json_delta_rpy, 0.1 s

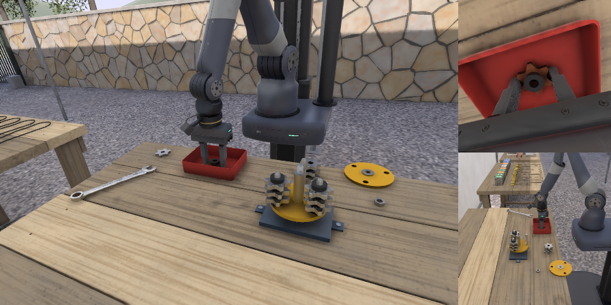R 368 -105 837, 0 0 -100, 1 -100 0, 46. Base. Camera 947 231 1210, -80 -39 -46, -41 91 -7

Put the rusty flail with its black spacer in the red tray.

{"arm": {"grip": 0.56}}
